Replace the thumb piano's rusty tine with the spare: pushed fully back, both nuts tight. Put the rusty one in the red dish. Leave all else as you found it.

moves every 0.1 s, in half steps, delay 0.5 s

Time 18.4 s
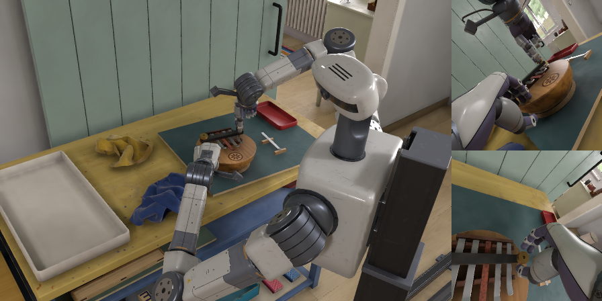C534 R517703591499600500505500600030t515524625i524569625m506569625r490540564l478539559e590634598 L497716551506581559490559420030t515476624i521431625m504431625r488430622l473428609e478727430

R485510442498596499500t500501500i500499500m500499500l500499500e425500469
R487520443498596499500t501509498i499495499m500495499r500500499l500500499e439510478 Lm500510497
R488528449498586499500t499497501i500500501m500500501r500500501l500500501e453516486
R491530457498572499500t500505499i500498500m500497499r500500499l500500499e469518493
R493530468500552500500t499495502i501502501m500502501r500500501l500500501e480516498 Lm500509497
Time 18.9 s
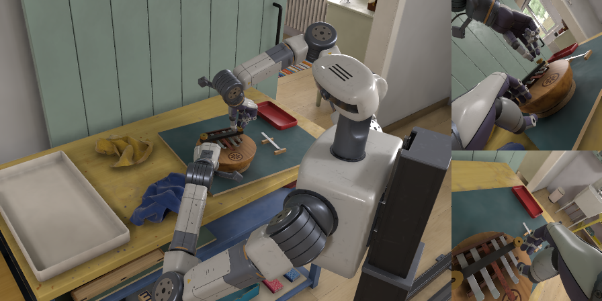C534 R515699578500600501568500573020t515530624i524565625m506565625r490540566l479539560e569629590 L497716551506581559490559420030t515476624i521431625m504430626r488430622l473428609e478727430

R496524479499532502500t500496501e488512500
R496516491499514502500
Ri500501500
Lm500509498
hold
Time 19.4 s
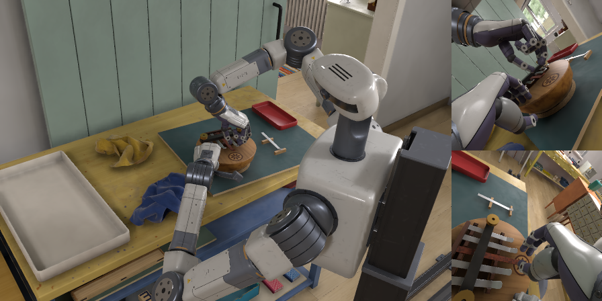C534 R512706565500600501599499510013t515534623i523563625m506562624r490540565l478539559e557632586 L497716551506581559490559420030t515476624i521431625m504431625r488430622l473428609e478727430

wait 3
R499502502
hold
hold
R497508501
R497512501
R498514499
R498514499t500505500i500495500m500495500 Lm500509499
hold
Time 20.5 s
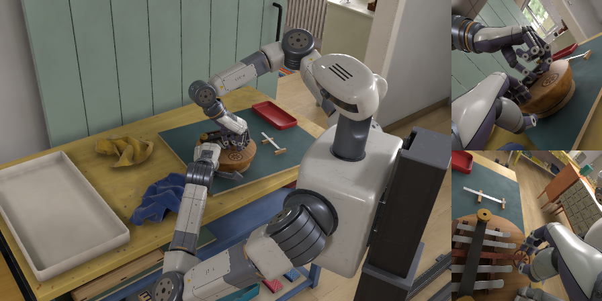C534 R512708564500600500600500504020t515529624i524564625m506564625r490540566l478539560e556633587 L497716551507581559490559420030t515476624i521431625m504431625r488430622l473428609e478727430

Rt500505500i500495500m500495500
Rt500505500i500495500m500495500 Lm501509498
Rt500504500i500495500m500495500
R499502502t500504500i500494500m500495500
Rt500499500i499500500m500495500
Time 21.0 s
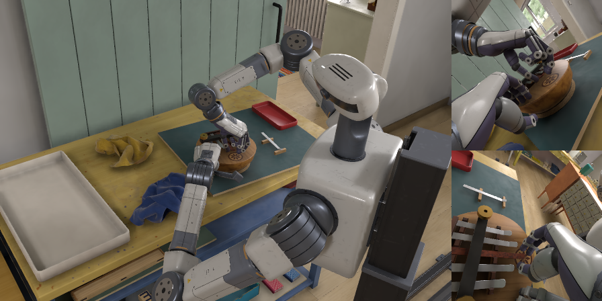C534 R512710564500600501600500504016t515531624i524562625m506562626r490540566l478539560e556634587 L497716551507581559490559420030t515476624i521431625m504431625r488430622l473428609e478727430

Rt500504499i499497499m500499499r500500499l501500499 Lm500508498
Rt501508497i499495498m500499498r500500497l501500497
Ri499495498
R500502500t501507498i499494498m500499499r500500497
R502500492t501504499m500499500r500500497l500500498
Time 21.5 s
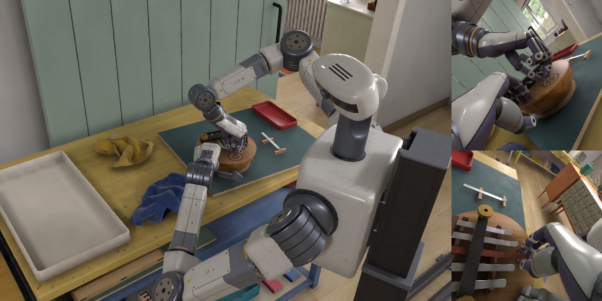C534 R512710564500600500600500504005t515536625i525557626m506554626r490540566l478539560e556634587 L497716551506581559490559420030t515476624i521431625m504431625r488430622l473428609e478727430

R506500485
R511500474r500501498l500501498
R515502467t502505499i499495499
R517502468
R513500475498500499500t501504499i499496499
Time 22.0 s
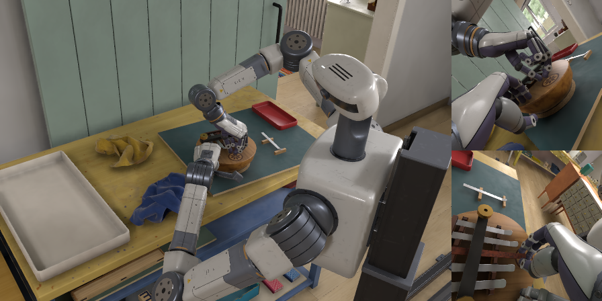C534 R512710563500600500600500504003t514537624i524557626m506552624r490540563l479539557e556634587 L497716551507581559490559420030t515476624i521431625m504431625r488430622l473428609e478727430

R505500487t500502499i500499499
Rt500499500i500501500m500501500
Rt500497500i500503500m500504500
Rt500495500i500505500m500506500
Rt500492500i499508499m500511501r500500502l500500502
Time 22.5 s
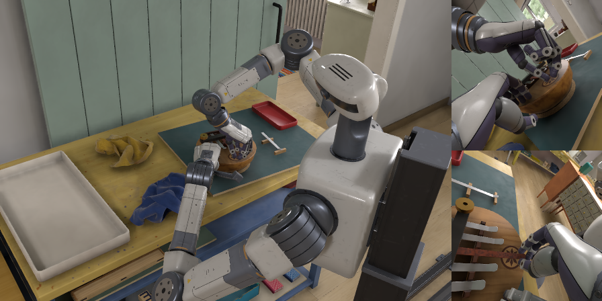C534 R516710555500600500600500504003t515536625i525557626m506552624r490541561l479540555e556633586 L497716551507581559490559420030t515476624i521431625m504431625r488430622l473428609e478727430

Rt500495500i499506499r500499503l500499503
Rl500498503
Ri500501500m500503500r500500502l500499503
Ri500499500r500500502 Lm500507498
hold
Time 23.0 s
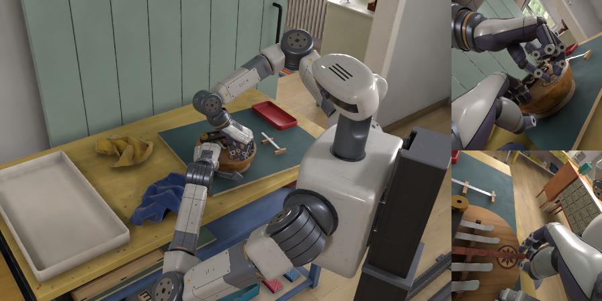C534 R516710555500600500600500504014t515531624i525562626m506558624r490541561l479540555e556633586 L497716551507581559490559420030t515476624i521431625m504431625r488430622l473428609e478727430

Rr500500502
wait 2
R499500502500496500500 Lm501508499
R497500505500478500500
R496500511500460500500
R491504523500452500500e495494492
R488506532500454500500
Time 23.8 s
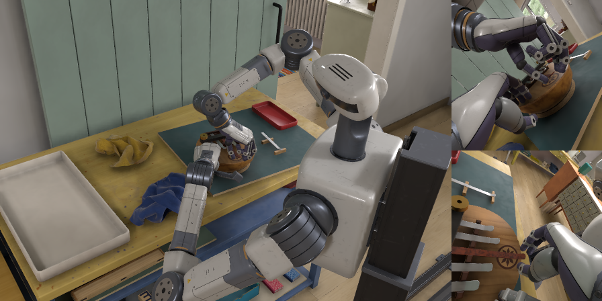C534 R516710555500600500600500504021t515529624i524565625m506565625r490540566l478539559e556633586 L497716551507581559490559420030t515476624i521431625m504430625r488430622l473428609e478727430

R488508532501468498500
R491512527500482500500
R493514516500492500500 Lm500508498
R496512507
R499508502
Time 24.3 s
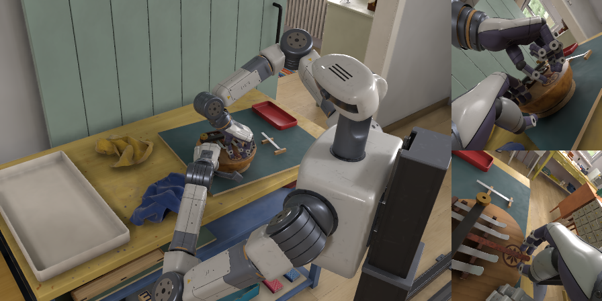C534 R514711560500600500592500539021t515529624i524565625m506565625r490540566l478539559e555632585 L497716551506581559490559420030t515476624i521431625m504430625r488430622l473428609e478727430

Rt501500500
hold
hold
R499502502t501502500
R497496501500502500500t501506499i500497500m500498500r500500498l501500498
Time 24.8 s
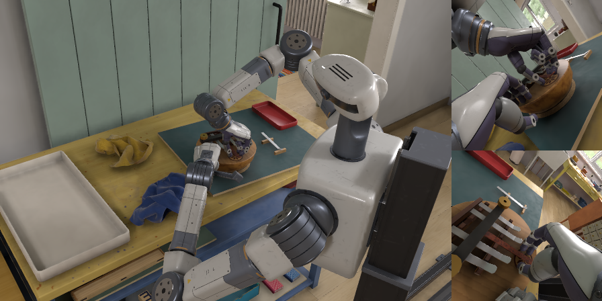C534 R513712563500600500590500545021t514529624i524564625m506565625r490540566l478539559e555634586 L497716551506581559490559420030t515476624i521431625m504430625r488430622l473428609e478727430

Ri500497499m500498499r500500497
Rt501505498m500497499l501500497 Lm500508499
R500500500t500499501i500499501m500498501r500500501l500500502
Rt500499500i500500501m500500501l500500502
Rt500502500i500499500m500499500r500501499l500501499
Rt500498501i500500499m500499500r500500501l500500501
R499500502
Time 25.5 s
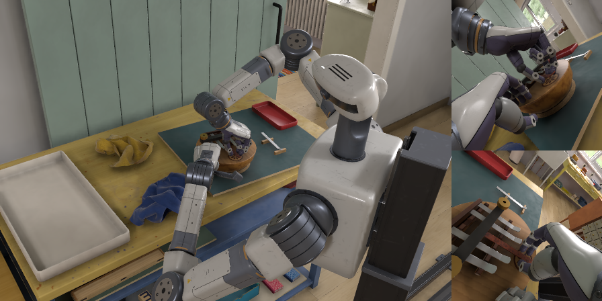C534 R513712563500600500590500544012t516535623i524561624m506563624r490540564l479539557e555633586 L497716551506581559490559420030t515476624i521431625m504430625r488430622l473428609e478727430

Ri500501501l500500502
Rt500499500
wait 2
Rt500505500i500494500m500495500
hold
Ri500493499m500495500
Rt499500500i500493499m501500500
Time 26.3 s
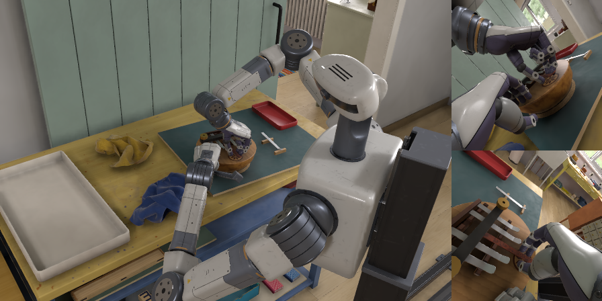C534 R513712563500600500590500544015t515532624i524562626m506561625r490540566l479539560e555633586 L497716551507581559490559420030t515476624i521431625m504431625r488430622l473428609e478727430

Rt500505499i499497499m500498499 Lm500508498
Rt501509497i499496498m500497498r500500497l500500497
Rt501510497
Ri499495498m500496498r500500497l501500497
Rm500496499r500500497l501501498
Rr500500497l501501498
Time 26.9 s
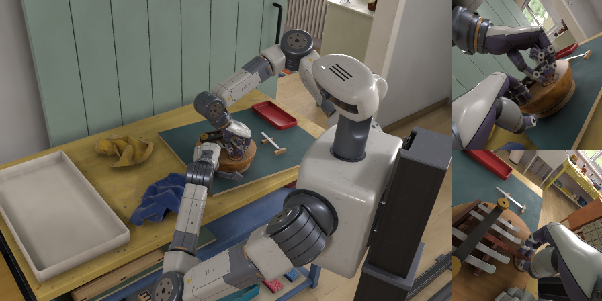C534 R513712563500600500590500544008t515533625i525556626m506557626r490540566l479539560e555633586 L497716551506581559490559420030t515476624i521431625m504431625r488430622l473428609e478727430

Rr500500497l500500498
R499500497r500500497l500500498
R502500492
R504498489
R505492487i499495499r499501499l500501498
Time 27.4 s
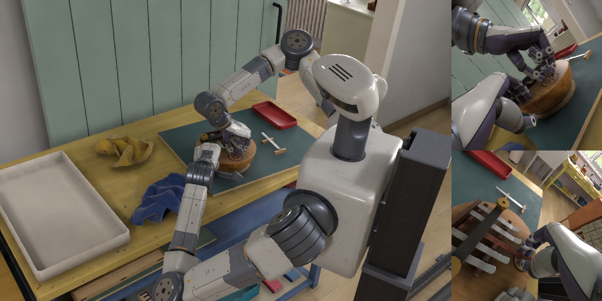C534 R513712563500600500590500544006t515535624i524556626m507557625r490540561l479540556e555633586 L497716551507581559490559420030t515476624i521431625m504431625r488430622l473428609e478727430

R504480489
R502464492
R503458495r500502499
R501462498
R498474499 Lm501508499
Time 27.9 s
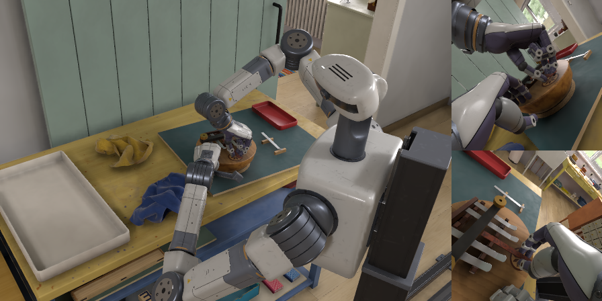C534 R514711560500600500590500544006t515535624i524556626m507557626r490540559l479540553e555632586 L497716551507581559490559420030t515476624i521431625m504431625r488430622l473428609e478727430

hold
hold
R499502502
hold
R501500505
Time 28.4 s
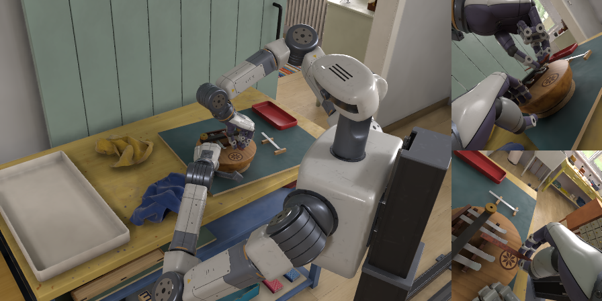C534 R515701559499600500590500544006t515535624i524556626m507557626r490542557l478541552e558628585 L497716551507581559490559420030t515476624i521431625m504431625r488430622l473428609e478727430

R505496512
R511492525
R517486538e533494515 Lm500508498
R527484556498498499500e548496521
R537486571e563502528
R545488585498496499500
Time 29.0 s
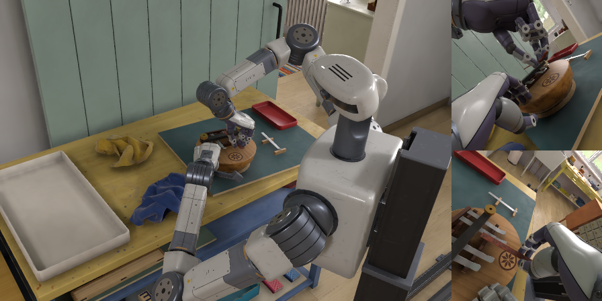C534 R516701560500600500590500544006t515535624i524556626m507557626r490542557l478541552e559628585 L497716551506581559490559420030t515476624i521431625m504431626r488430622l473428609e478727430

R551492593499496497500
R556498598499496497500
R556502598e584524527 Lm500507498
R553506599500496500500e578524521
R547512600e569528518
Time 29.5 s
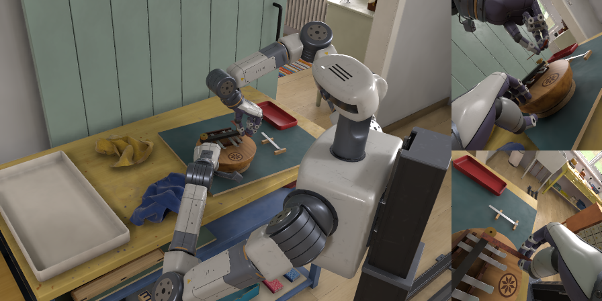C534 R525696578500600499589501546006t515535624i524556626m507557626r490542557l478541552e574629592 L497716551507581559490559420030t515476624i521431625m504431625r488430622l473428609e478727430

R541520599501496498500e557530513
R538526597499496497500e545530510
R535530598e539530509
R532532598501498498500e531528507 Lm500508499
R531534597500496500500e525526505
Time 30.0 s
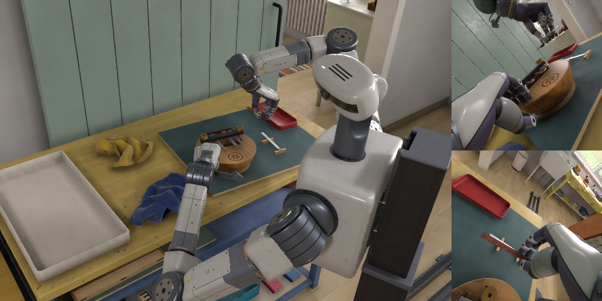C534 R540698604501600497587501548006t515535624i524556626m507557626r490542557l478541552e595636599 L497716551506581559490559420030t515476624i521431625m504430625r488430622l473428609e478727430

R529534592500496500500e518524506
R528538586e514534508 Lm500508499
R527542576503498499500e511538509
R522544564t501508498m499495498e508534507
R517542550500498500500e504528505
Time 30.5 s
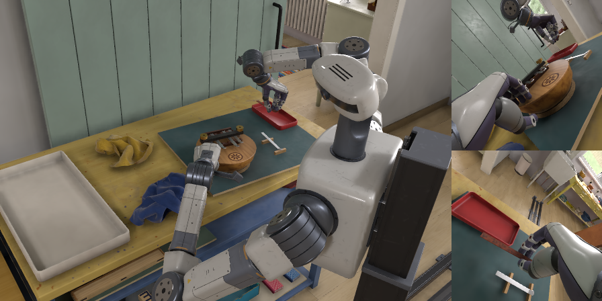C534 R549705627502600496586501551006t515535624i524556626m507557626r490542557l478541552e605644601 L497716551507581559490559420030t515476624i521431625m504430625r488430622l473428609e478727430

R512534535500498500500e502522504
R507522523e501514503
R502512513e502508501
R500506504e502506501
hold
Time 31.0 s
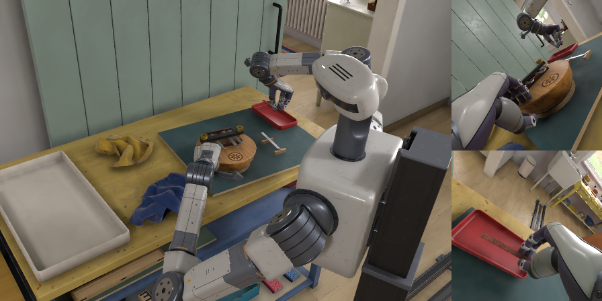C534 R556716646503600495585500552006t515535625i524556626m506556625r490542557l478541552e608652603 L497716551506581559490559420030t515476624i521431625m504431625r488430622l473428609e478727430

R499502502
hold
hold
R500512504 Lm501507499
R499526509
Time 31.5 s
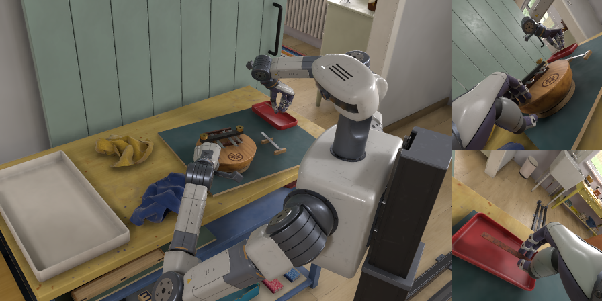C534 R558719649503600496585500553006t515535625i524556626m506556625r490542557l478541552e608655604 L497716551507581559490559420030t515476624i521431625m504431625r488430622l473428609e478727430

R499536509500502500500
R499536506e496518502
R499528502e499516502 Lm500507498
R500520500t501507499i499496499m500497499e499510502
R499510502t500502500i500499500m500499500
R499504502t500499500i500501500m500501500
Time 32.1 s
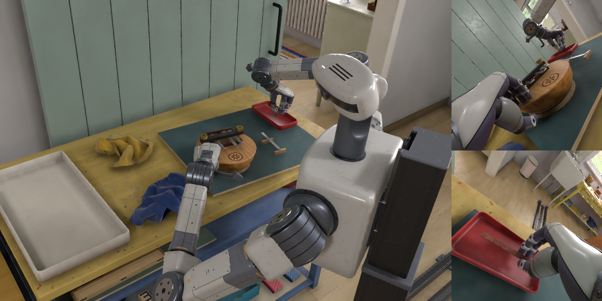C534 R558723650503600496585500552006t515535625i524556626m506556625r490542557l478541552e607656604 L497716551506581559490559420030t515476624i521431625m504431626r488430622l473428609e478727430

Rt500497500i500504500m500503500
Rt500495499i500506499m500505499
Rt500495499i500509499m500506500r500498503l500499503
Rr500497504
Rt500500499i500503500r500499506
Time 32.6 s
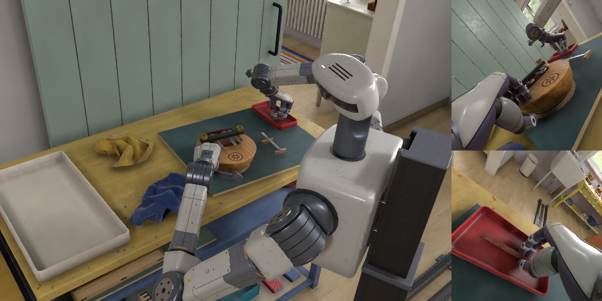C534 R558728650503600496585500552009t515533625i524557626m506557626r490542557l478541552e607658604 L497716551506581559490559420030t515476624i521431625m504430625r488430622l473428609e478727430

Rt500502500i500499500r500500505l501498503
Rl501498503
Rr500500502 Lm500508499
Rr500500502l500500502
hold
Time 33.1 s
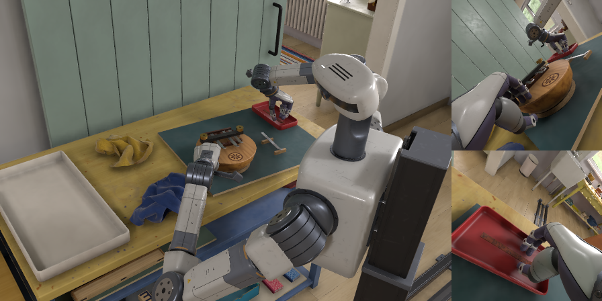C534 R558728650503600496585500552021t515528624i524565625m506563626r490540561l478540555e607658604 L497716551507581559490559420030t515476624i521431625m504430625r488430622l473428609e478727430

hold
R499492502l500501501
R498480499
R494468490
R491460476501500498500t500498500i500502500m500502500
R482462448504502498500
R474472422505504496500
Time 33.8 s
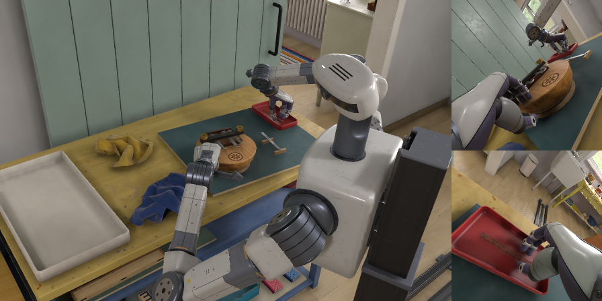C534 R558728650503600496585500552018t515530624i524563625m506563626r490540566l479539559e607658604 L497716551507581559490559420030t515476624i521431625m504431625r488430622l473428609e478727430

R470484405506504494500
R468494397506504494500
R471506397506502494500e467488501
R474518403506502494500e458484501
R477524426505504496500e458490501 Lm500507499
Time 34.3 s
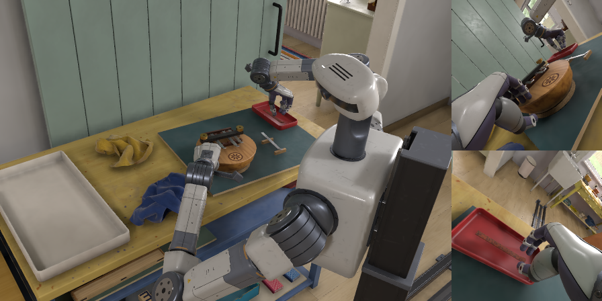C534 R555718642503600498586498551021t515529624i524565625m506565626r490540566l479539559e608656604 L497716551506581559490559420030t515476624i521431625m504431625r488430622l473428609e478727430

R481528447e461494500
R487526471e474502501
R490520489498500499500
Lm501507499
R497504501500500500500
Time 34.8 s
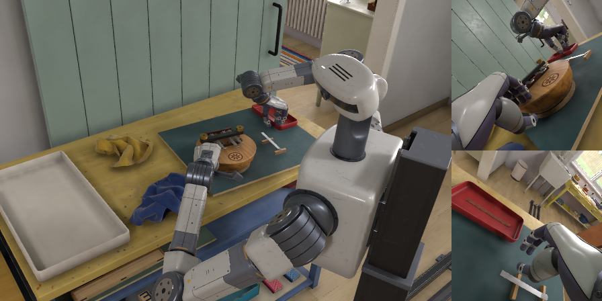C534 R548719614508600505587490548022t515528624i524565625m506565626r490540566l479539559e600653604 L497716551507581559490559420030t515476624i521431625m504430625r488430622l473428609e478727430

hold
hold
R499508502
R499514502 Lm500507498
R499516502
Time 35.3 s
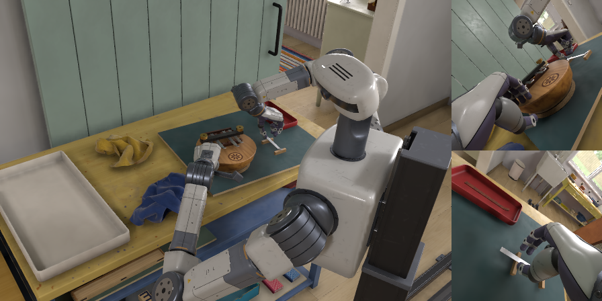C534 R546723610509599505587489548022t515528624i524565625m506565626r490540566l479539559e596654604 L497716551506581559490559420030t515476624i521431625m504431625r488430622l473428609e478727430

R499512502
R499508502
hold
Lm500508499
hold
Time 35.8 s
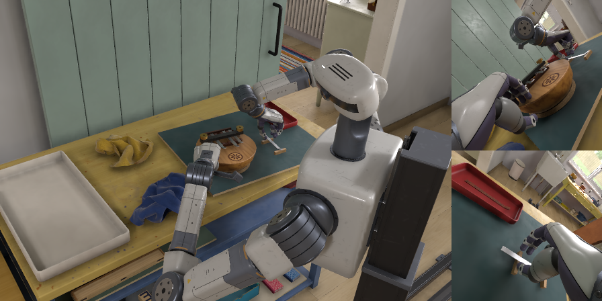C534 R546725610509599505587490548022t515528624i524565625m506565626r490540566l479539559e595654604 L497716551506581559490559420030t515476624i521431625m504430625r488430622l473428609e478727430

R501506503t500498501
R502504501
R503502499
R506502490498500503500t500498500 Lm500508498
R512502479498500508500
R518504474498500508500
R519508472497500510500t499500500
R514510476497500510500t500501500
